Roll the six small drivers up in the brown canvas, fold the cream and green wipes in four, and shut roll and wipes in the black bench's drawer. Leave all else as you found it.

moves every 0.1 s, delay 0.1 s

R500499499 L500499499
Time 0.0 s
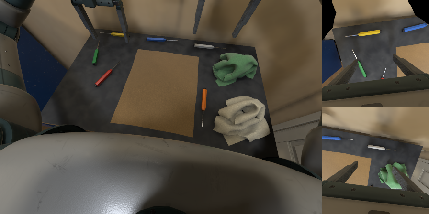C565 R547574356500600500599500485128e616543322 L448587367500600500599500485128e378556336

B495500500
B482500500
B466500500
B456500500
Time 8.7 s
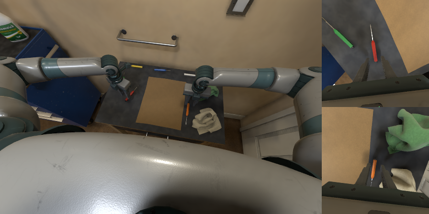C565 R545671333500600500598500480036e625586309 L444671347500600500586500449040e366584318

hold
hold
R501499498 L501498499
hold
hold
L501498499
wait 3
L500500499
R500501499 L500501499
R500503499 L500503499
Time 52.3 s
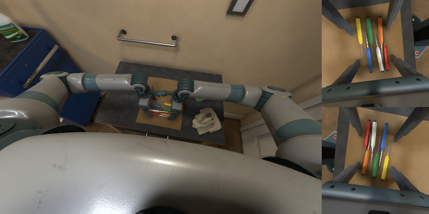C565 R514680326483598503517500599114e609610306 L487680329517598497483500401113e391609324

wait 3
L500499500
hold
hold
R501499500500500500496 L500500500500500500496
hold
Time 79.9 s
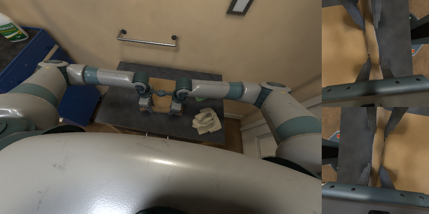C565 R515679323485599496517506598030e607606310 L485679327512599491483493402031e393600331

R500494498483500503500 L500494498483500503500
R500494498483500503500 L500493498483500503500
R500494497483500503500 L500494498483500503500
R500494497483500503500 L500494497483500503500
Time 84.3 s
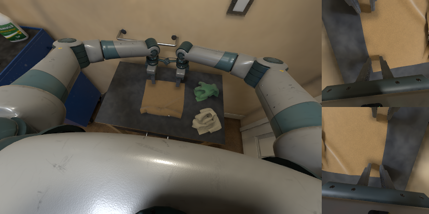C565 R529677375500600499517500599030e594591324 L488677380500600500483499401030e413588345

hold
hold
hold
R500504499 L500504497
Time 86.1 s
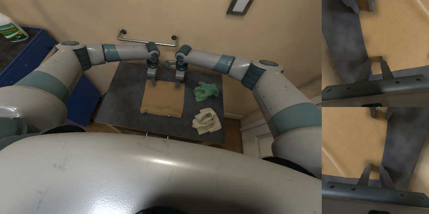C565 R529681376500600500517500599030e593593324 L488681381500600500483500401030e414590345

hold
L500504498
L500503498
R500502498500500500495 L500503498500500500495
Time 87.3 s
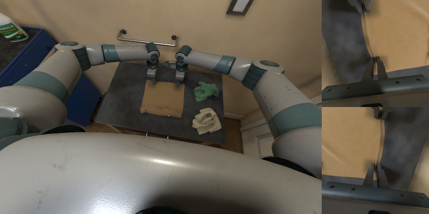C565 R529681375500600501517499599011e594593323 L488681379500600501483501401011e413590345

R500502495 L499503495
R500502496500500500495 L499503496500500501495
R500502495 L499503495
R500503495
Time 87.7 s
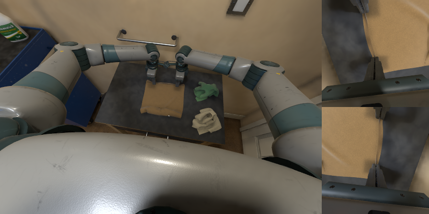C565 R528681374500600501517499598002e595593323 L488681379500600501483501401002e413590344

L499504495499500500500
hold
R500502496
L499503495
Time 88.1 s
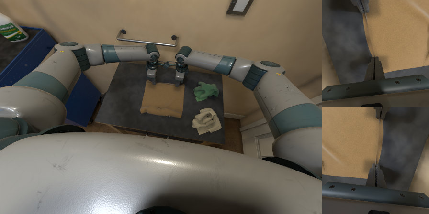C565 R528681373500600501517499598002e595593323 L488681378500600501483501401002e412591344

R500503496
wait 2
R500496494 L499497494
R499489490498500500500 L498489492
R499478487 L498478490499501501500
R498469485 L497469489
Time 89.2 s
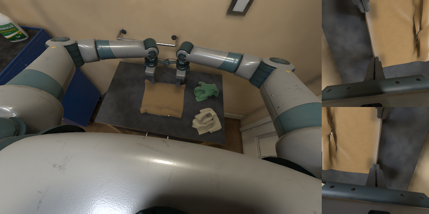C565 R527668366500600500517500599002e601588323 L486668372500600500482500402002e407584345

R497469476 L496470475
R496470474 L496471474
R496472472 L496472472499500500500
R496475470e507489501 L496475470e490488500
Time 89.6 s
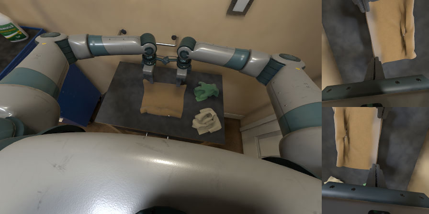C565 R526658358500600500517500599002e604584323 L485658364500600500483500402002e402580344

R496478468 L495478468
R496480467499500501500 L495480466
R495482465 L494483465499500499500
R494485464 L494485464
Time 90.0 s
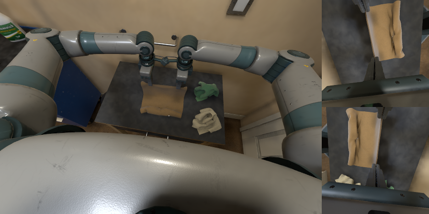C565 R525651349499600500517500599002e606582323 L484651355500600500482500402002e400578344

R494487462500500501500 L494488463499500499500
R495489462 L494490462499500499500
R495492461499500502500 L494492461498500499500
R495494461498500502500 L494495461
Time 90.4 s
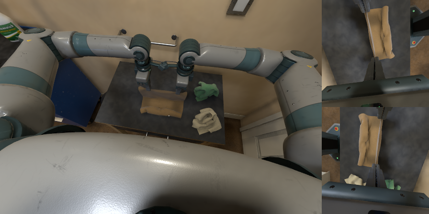C565 R523646335498600500517500599002e608582322 L482646341502600499483500402002e395577342

R495498461 L494498461497500499500
R495501461497500502500 L494501461
R494505460497500502500 L494505461496500500500
R494508460496500502500 L494508461496500500500
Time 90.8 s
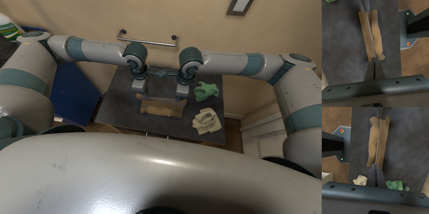C565 R521646323495600498517503599002e608586320 L480646328504600497483497402002e393580340

R494510461496500502500 L494511461495500500500
R495513462495500502500 L494513462495500500500
R495515463495500502500 L494515463495500500500
R495517464495500502500 L495517465495500499500
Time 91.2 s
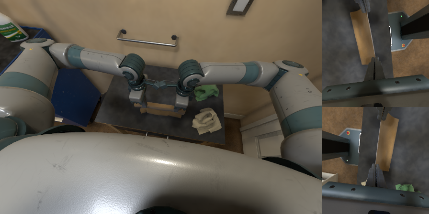C565 R519649310493600493517508598002e607592318 L478650316504600491483492402002e392585338

R495519465496500502500 L495519465495500499500
R496521467496500502500 L495521467496500499500
R496524469 L495524470496500500500e497518489
R497527472497501501500 L495527472496500500500
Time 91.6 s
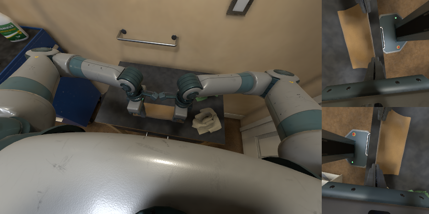C565 R517655300491599489516513598002e607598315 L476656306505599487483488402002e391591335

R497529474497500501500 L496529475
R497531476497500502500 L496530476497500500500
R497532478497500502500 L496531478
R498532480 L497531480498500500500
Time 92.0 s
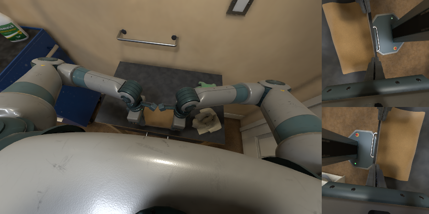C565 R516667290489598485517517597002e607608308 L475667296505598482483483403002e390600329

R499527484 L497527484
R499521489 L498521489
R500512494 L499513494
hold
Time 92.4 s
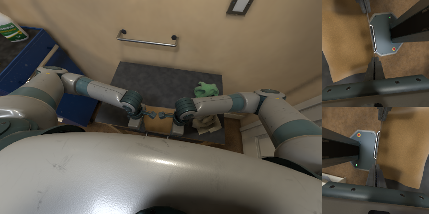C565 R515675286488598483516518597002e607613305 L474675292505598481483482403002e389604326

R501501499 L500501499500500500500
hold
hold
hold
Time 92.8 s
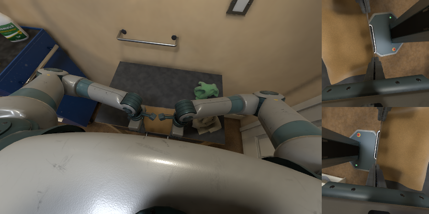C565 R515676285488598484517518597002e607614304 L474677291505598481483482403002e389605325

hold
hold
hold
hold
hold
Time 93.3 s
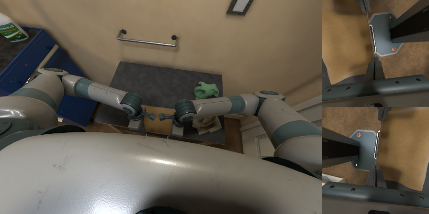C565 R515676285488598484517518597002e607614304 L474677291505598481483482403002e389605325

hold
hold
hold
hold
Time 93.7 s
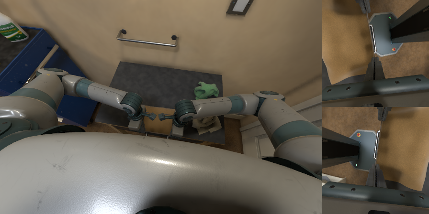C565 R515676285488598484517518597002e607614304 L474677291505598481483482403002e389605325

hold
hold
hold
hold
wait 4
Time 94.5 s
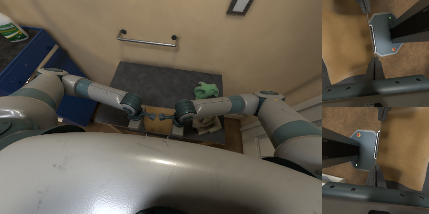C565 R515676285488598484517518597002e607614304 L474677291505598481483482403002e389605325

hold
hold
hold
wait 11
R500499497499500500514 L499499498499500500515
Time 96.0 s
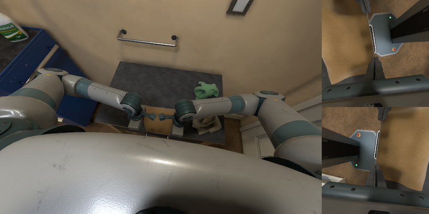C565 R515676285488598484517518597002e607614304 L474677291505598481483482403002e389605325

R500499495498500500522 L499498496498500500522
R499499493 L500497494
R499499493498500500500 L501497493498499500500
R499499494
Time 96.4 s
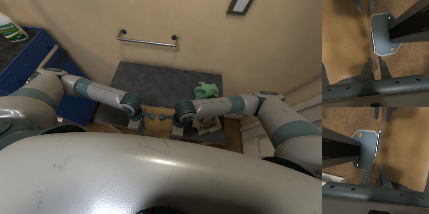C565 R515676284488598482517520597024e607614304 L474676290505598479483480404024e388605325

hold
R499499496499500500500 L500499496499500501500
R499499494498500500500 L499499493498500501500
R499497490496500501500 L499497490496500501500
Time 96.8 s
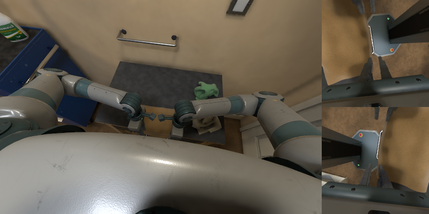C565 R515676282488597480517522596024e607614304 L474676289505597477484478404024e389605325

R498493488496500501505 L498493488495500501505
R499482489497500501500 L499482490
R499472495499500500514e497487513 L500472495499500500516
R501473512502500499500 L503472511502500499500
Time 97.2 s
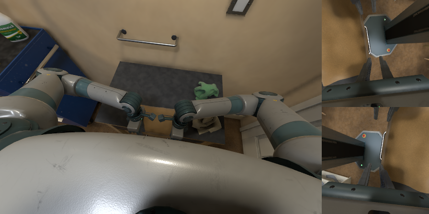C565 R514671279487596477516525595041e606613305 L473671286504596473484474405041e389604326

R503479529505500499513 L507479529506500499513
R505488544508500499500 L509488543508500499500
R507493552509500498512 L511494551509500499513
R507497555510500498500 L512496554510500498500
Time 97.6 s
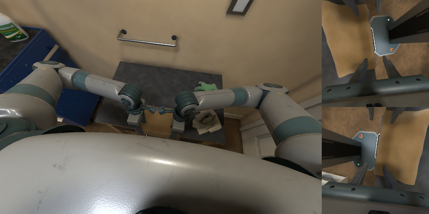C565 R515666292489598484517518597066e607606310 L476666298506598481484482403067e390598330

R507497555510500498513 L512497554510500498512
R506497555510500498500 L512497554511500498500e505483512
R506497554510500498506 L512497553511500498506e506485511
R505498545509500499500 L510497545509500499500
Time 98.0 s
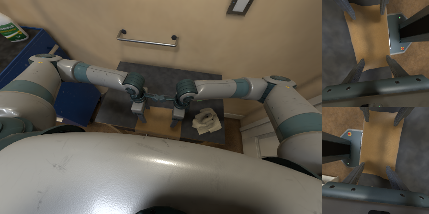C565 R517665310491599494517507598085e608600314 L480665316508599492483494402085e391593334

R504498534507500499500 L508497534507500499500
R503498520505500500500 L505498519
hold
L501499502
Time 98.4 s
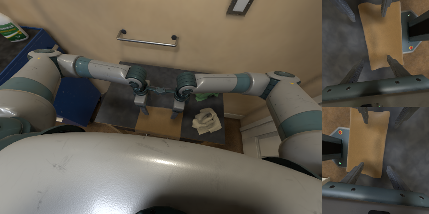C565 R518665319492600500517501599085e608597314 L481665325508600498483499401085e392591335

hold
hold
R500506499500500500497 L500506499501500500497
R501514499 L500514498
R501521499500500500497 L501521497
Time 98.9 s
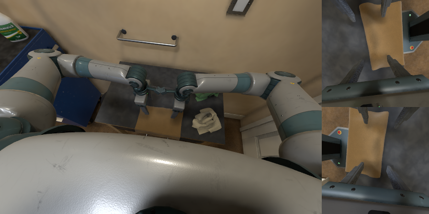C565 R518666320491600501517500599082e609598314 L482666325509600499483500401082e392592335

R501524499 L501524497500501500497
R500522499501500500497 L501523497
R500519499 L500520498501500500500
R500517499 L500517498
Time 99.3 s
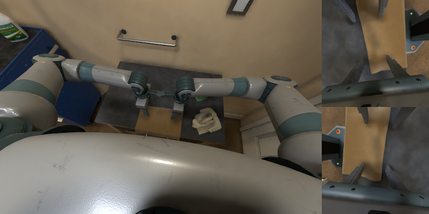C565 R519673320492600501517500599076e608601312 L482673325508600498483500402079e392595333

R500516499 L500515499
R500512499 L500512500
R501508500 L500509499500500500497
R501505499
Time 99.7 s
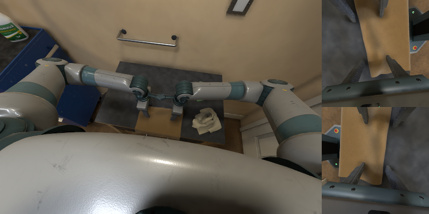C565 R518679320492600502517500599076e608604311 L482679325508600499483501401079e393598332

hold
hold
R500499499
R500499499500501500497 L500500500500500500497
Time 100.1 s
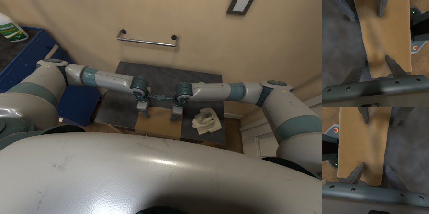C565 R519680320492600502517500599076e608605310 L482680325508600499483500401076e393599332

hold
hold
R500499500500500500497 L501499499
L501499499500500500497
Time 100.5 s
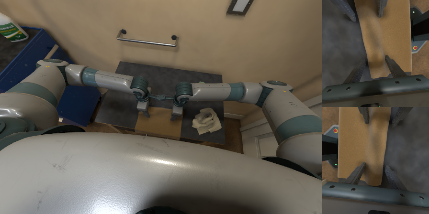C565 R519680320492600502518500598073e608605310 L482680325508600499483500401073e393599331

R500499500500500500497
L500499499500500500497
R500499499500500500497
L500499499500500500497
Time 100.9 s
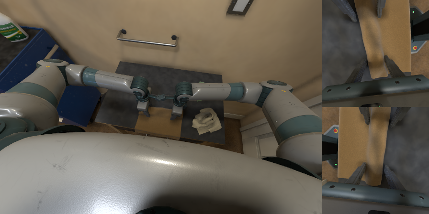C565 R519680320492600501518500598064e608605310 L482680325508600499483500401067e393599331

hold
R500499499500500500497 L500499500501500500497
hold
R500500499500500500497 L500499499500500500497
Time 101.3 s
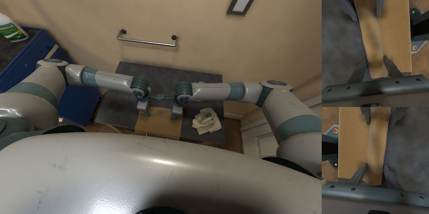C565 R519680320492600501518500598061e608605310 L482680325509600499483500401061e393599331

hold
R501500499500500500497 L501499499500500500497
hold
R501499499501500500497
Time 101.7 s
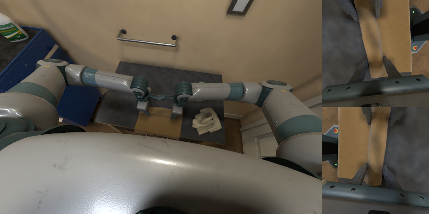C565 R519680320492600501518500598055e608605310 L482680325509600499483500401055e393599332

R500499499
hold
hold
hold
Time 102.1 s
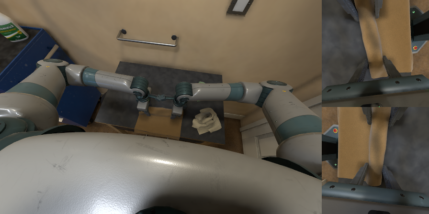C565 R519680320492600502518499598052e608605310 L482680325509600499483501402055e393599332

hold
hold
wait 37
R500499499500500500497 L500499499500500500497
hold
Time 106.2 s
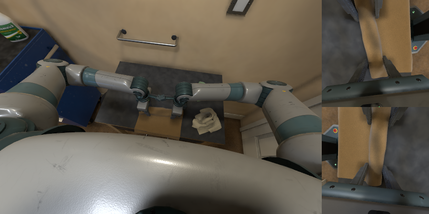C565 R519680320492600502518499598052e608605310 L482680325509600499483500402055e393599332

R500499499500500500497 L500499500500500500497
hold
L500500500500500500497
hold
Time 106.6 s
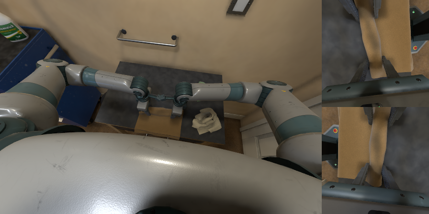C565 R519680320492600502518500598046e608605310 L482680325509600499483500402046e393599332

hold
L500499499
hold
hold
